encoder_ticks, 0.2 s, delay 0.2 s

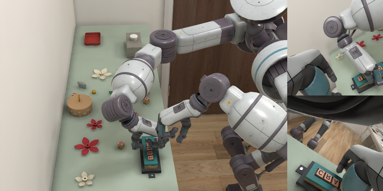R joints 126 -17 -92 51 126 -102 -109, 628 336 843, -1 0 -100, -100 -1 1, 26, tips 24 26 134, 25 90 136, 8 54 92. L joints 3 84 58 131 78 -82 39, 566 449 996, 1 0 -100, -100 -6 -1, 17, tips 21 -32 153, 23 -84 155, 8 -54 93. Torso joints 272. Base. Camera 732 1426 1920, -6 -80 -60, -100 7 1
3486,1855,1002,2629,3486,886,808,26,24,26,134,25,90,136,8,54,92,2081,3002,2703,3536,2933,1113,2492,17,21,-32,153,23,-84,155,8,-54,93,272,0,0,2048

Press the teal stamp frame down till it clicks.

3481,1854,1001,2627,3482,887,806,20,24,30,133,25,84,135,8,55,93,2081,3002,2703,3536,2933,1113,2492,17,21,-32,153,23,-84,155,8,-54,93,272,0,0,2048
